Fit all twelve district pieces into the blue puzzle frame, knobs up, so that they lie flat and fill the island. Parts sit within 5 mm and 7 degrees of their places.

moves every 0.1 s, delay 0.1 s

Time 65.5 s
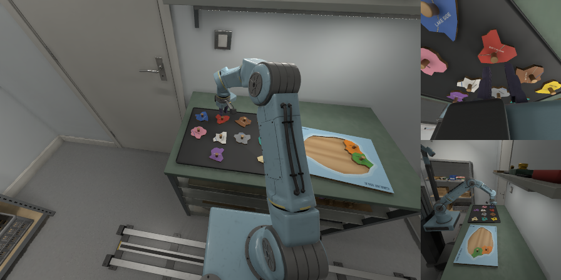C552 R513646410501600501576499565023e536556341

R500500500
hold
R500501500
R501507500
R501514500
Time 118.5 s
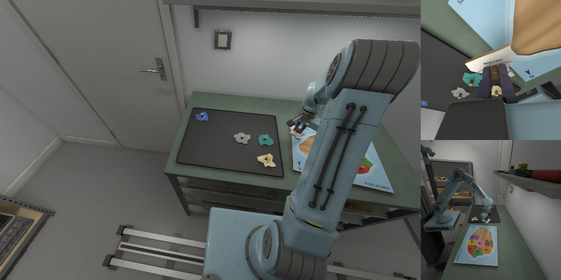C552 R601639376501600499572499430013e566537321

R553502497500481500500
R551503497500482499500
R549507498500483499500
R545511498500484500500
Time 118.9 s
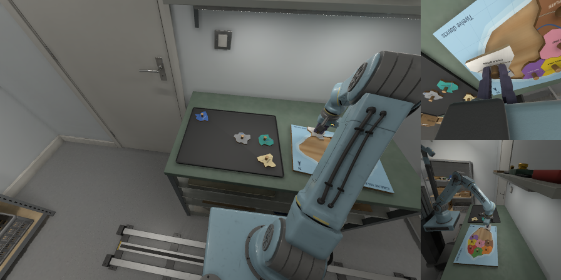C552 R624640375501600499588498453013e581543321

R535516498500488500500
R523520498501492500500
R512520500501495499500
R505516500
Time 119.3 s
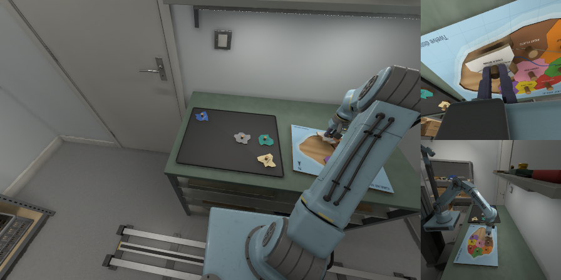C552 R637646374501600499595499468013e593550322

R500509500500500500500
hold
hold
hold
R500501500
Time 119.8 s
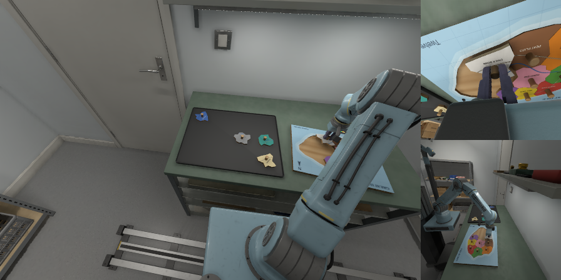C552 R639651374502600500595498469013e595553323

R500503500
R500505500
R499506500
R500505501
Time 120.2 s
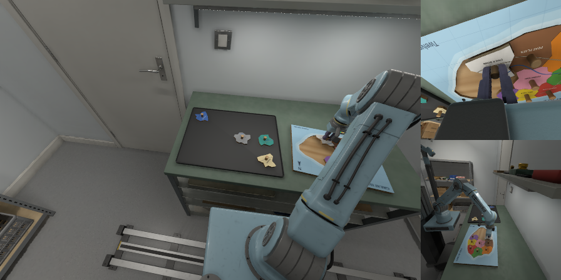C552 R639652374502600500595498469013e595553324

R500505502
R501503501
hold
hold
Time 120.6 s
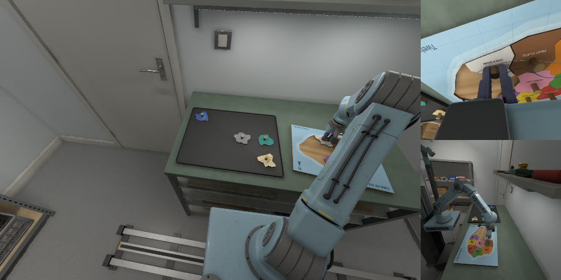C552 R639654374502600500595498469013e595554325

hold
R500500500499500500510
R500500500499500500509
R499500500500500500500
hold
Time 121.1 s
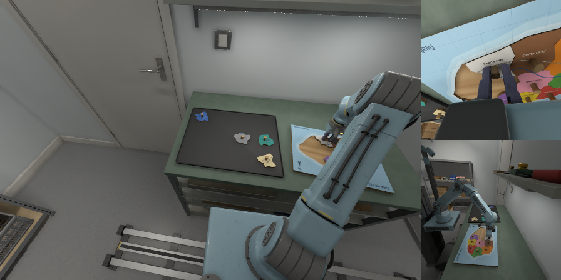C552 R639654374502600499595498469023e595555325

R500500500
hold
hold
R499489500
R496478501
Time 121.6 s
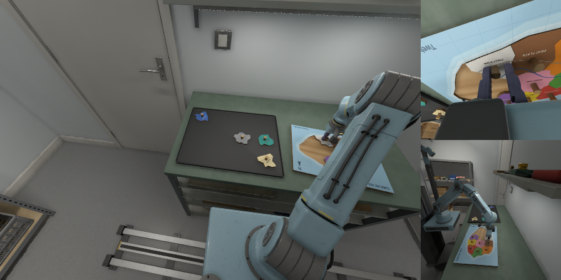C552 R639654374501600499595498469022e595555325

R484473505500502500500
R471475509500505500500
R460481512500507500500
R454488513500508500500
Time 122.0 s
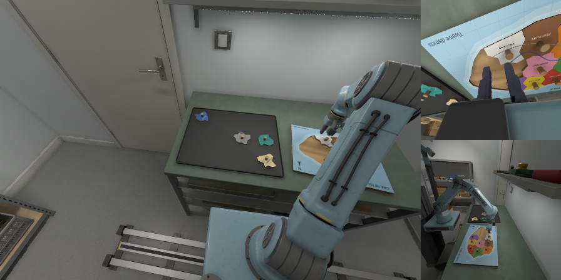C552 R630642377502600499593498464022e589548323

R450495515500508500500
R449498515500508500500
R450499514500508500500
R450500515500508500500
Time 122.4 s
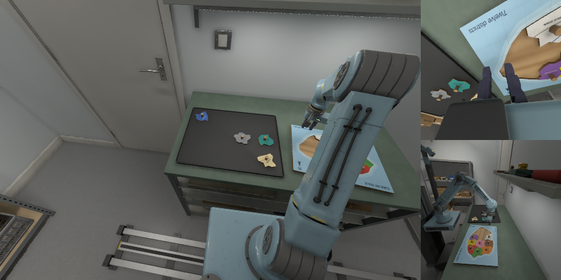C552 R608640383502600500588498453022e576543325

R449500515500508500500
R449500515500508500500
R450500515500508501500
R450500515500508501500
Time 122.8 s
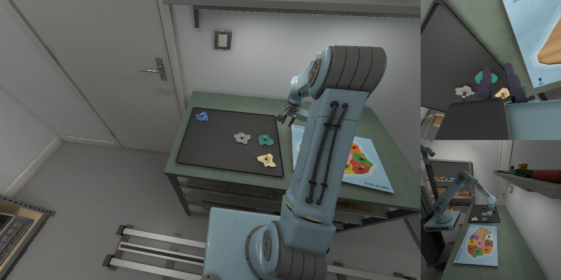C552 R585640390502600500582499442022e562542328

R449500515500508500500
R449500515500508500500
R451500514500508500500
R450500514500508500500
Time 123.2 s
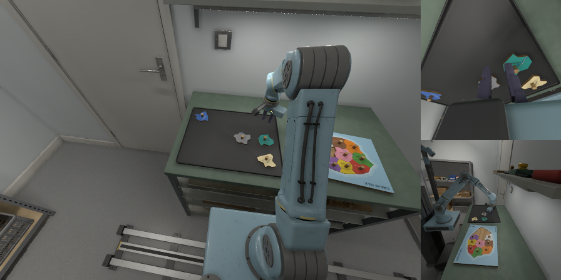C552 R563640397501600500574499432022e550543330

R449500515500508500500
R449501515500508500500
R450501515500508500500
R450500515500508501500
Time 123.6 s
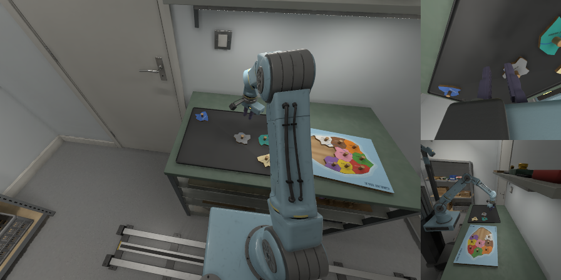C552 R540640403501600500565499424022e537547333

R450500515501508501500
R450500515501508500500
R450501515500508500500
R450501515500508500500
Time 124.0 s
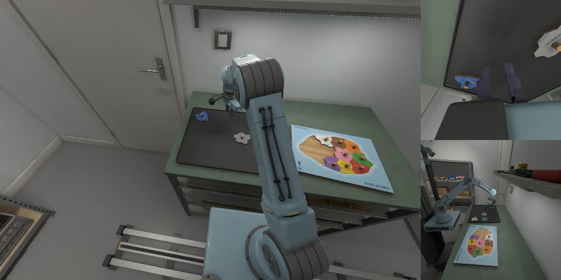C552 R518640410501600500554500416022e525553336

R451502515500508500500
R452503514500508500500
R457506512501507501500
R464507510501506501500
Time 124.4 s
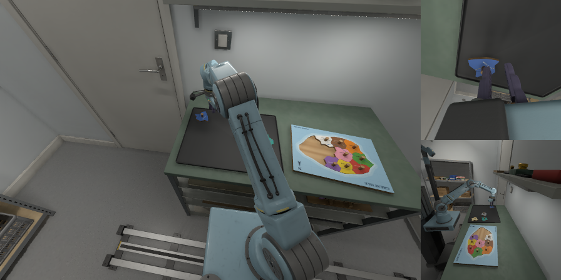C552 R497641416501600500544499410022e513564340

R474510508500504500500
R483513506500502500500
R492508503
R498502501
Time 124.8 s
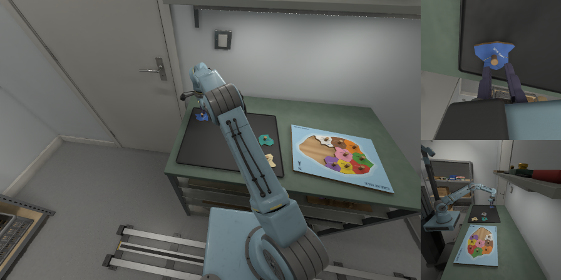C552 R486646419501600500539500408022e507574343

hold
hold
hold
R500507500
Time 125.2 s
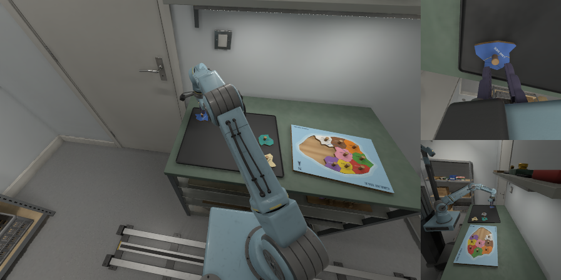C552 R486646419500600500539500408022e507574343

R500514500500501500500
R500518500
R500516500
R501512499
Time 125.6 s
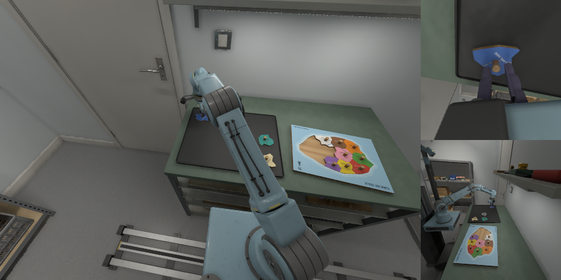C552 R486651419500600500538500408022e506576344

R501508498
hold
R500501500
hold
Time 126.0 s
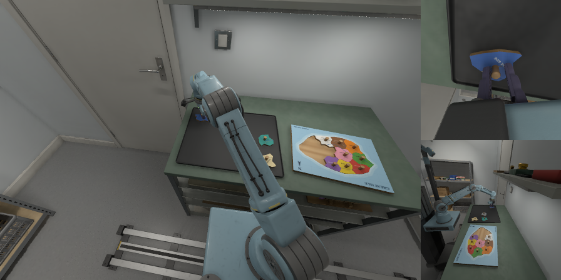C552 R486655419500600500538500408022e506577344

R500500500500500500478
hold
hold
hold
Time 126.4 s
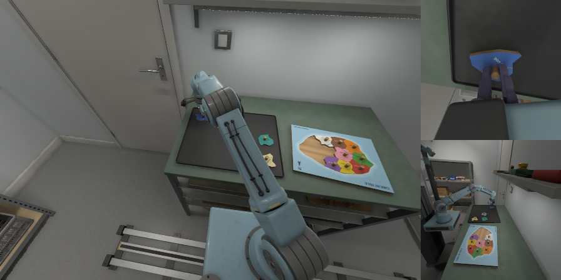C552 R486655419500600500538500408014e506577344

hold
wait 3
R501490500
R504479499500498500500
R515470495501494500500
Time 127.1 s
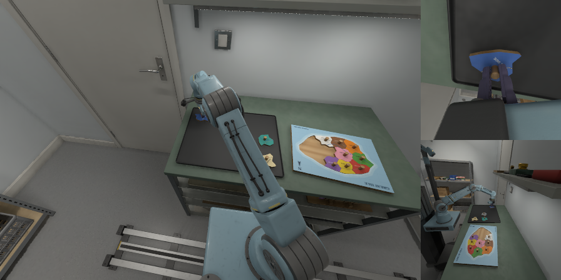C552 R487653419500600500538500408013e506576344

R527469490500489500500
R539475486500484500500
R546484483500481500500
R551492482500480500500
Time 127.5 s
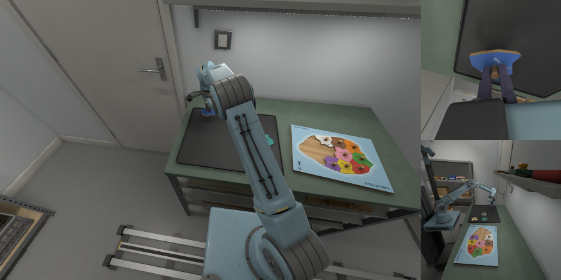C552 R497641415500600501552501415013e513563339

R552496482500479500500
R552499482499479499500
R552499481499479499500
R552499482500480500500
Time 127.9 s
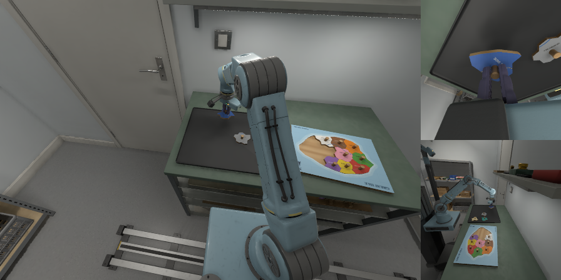C552 R520639407500600501576500435013e527550335

R552499482500480500500
R552500482500479500500
R551500482500479500500
R552500482500479499500
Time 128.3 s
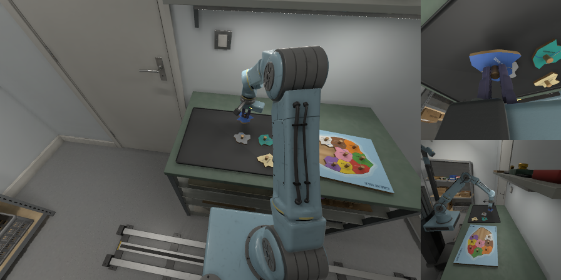C552 R543639399500600501593500463013e542543330

R552499482500480499500
R552500482500480500500
R553500482500479500500
R552500482500479500500
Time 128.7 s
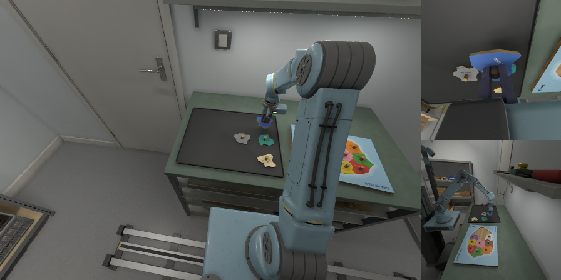C552 R566639391501600501600499493013e556539326

R551499482500480500500
R552499482500480500500
R552500482500479499500
R552501482500479499500
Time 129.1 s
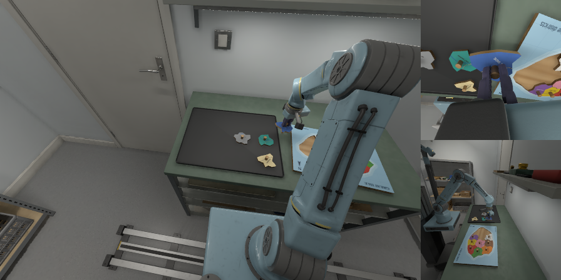C552 R589639383501600501597499525013e571538320

R552503482500479500500
R549506483500480500500
R545511484500482500500
R535516487500486500500
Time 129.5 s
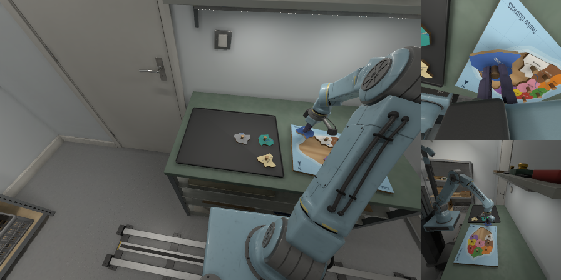C552 R612640375501600501584499554013e584540315

R525520492500490500500
R513520496500495499500
R505517498
R501509499
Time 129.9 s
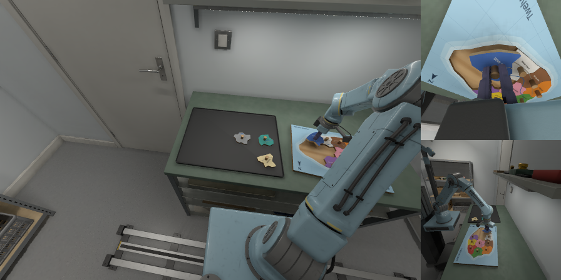C552 R623648371501600500575499566013e593545315

hold
hold
R499500500500499500500
hold
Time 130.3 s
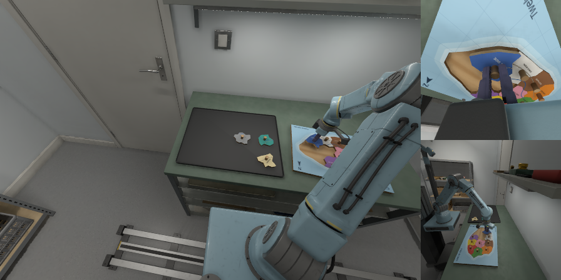C552 R624650371502600501575498566013e594546316

hold
R501501500
R501503500
R500505500500500501500
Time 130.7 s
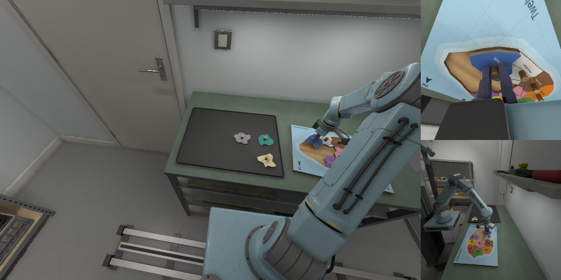C552 R624651371502600501574498567013e594546316

R500506500
R500505501
R500505501
hold
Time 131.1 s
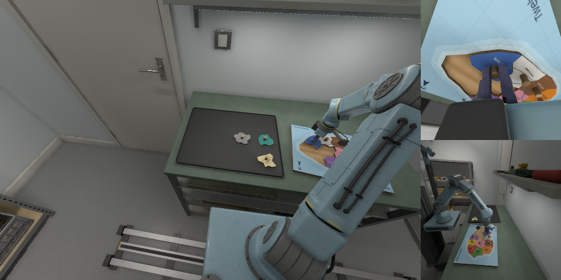C552 R624653371501600501574499567013e595547317

hold
hold
R500500500500501500510
R500500500500501500509
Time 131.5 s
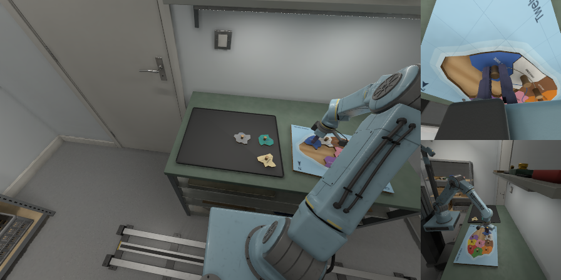C552 R624654371501600501574499567013e596548317

hold
hold
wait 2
R499489500
R496479500
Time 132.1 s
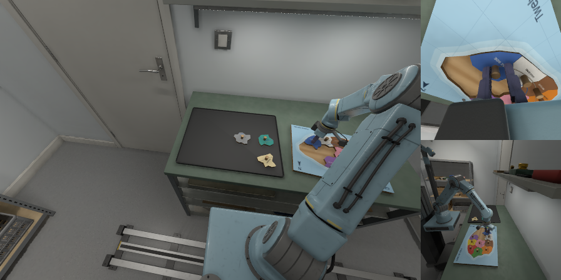C552 R624654371501600501575499566022e595548317

R484473500500504500500
R470475502500508500500
R459481504500512500500
R452489505500514500500
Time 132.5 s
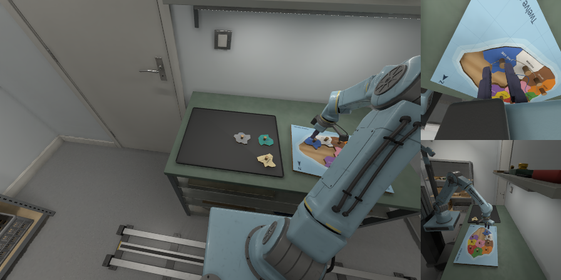C552 R617644371501600501579499562022e589541314

R449495505500514500500
R447498504500514500500
R447499504500515500500
R448500505499515500500
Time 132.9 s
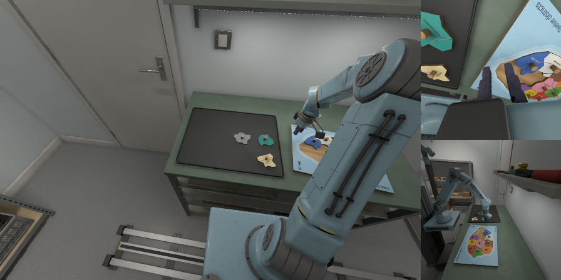C552 R595640373501600501590498543022e575535315

R448500505499515500500
R448500505500514500500
R448500504500514501500
R448501504500515501500
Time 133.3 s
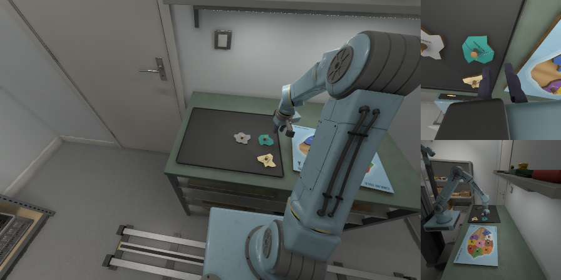C552 R574640375501600501597498525022e561533317

R449502505500515500500
R450503504500514500500
R456505504500512500500
R463507503500510500500
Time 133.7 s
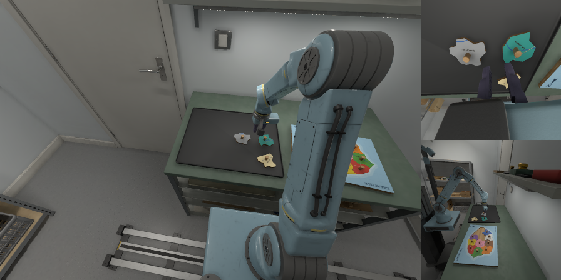C552 R549641377501600501600499500022e548533318

R473510503500507500500
R483512502500505500500
R492508501
hold
